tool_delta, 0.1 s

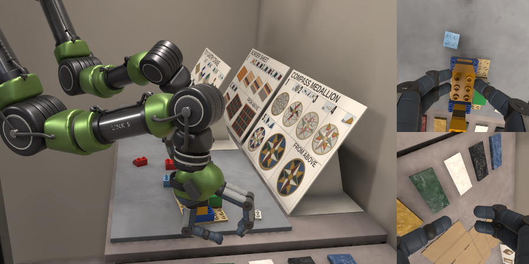R 72 402 574, 55 81 -19, 81 -58 -12, 29, tips 0 -24 129, 12 23 130, -12 22 131. L -15 379 870, -3 100 -1, 97 3 24, 30, tips 0 24 144, 12 -23 146, -12 -23 146. Base. Camera 495, 1 34 94, 100 -3 0

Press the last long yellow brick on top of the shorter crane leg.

R541509487495510478492t500504500i500495500m500495500 L501500487500500500508t500506500i500494500m500494500 B500500500
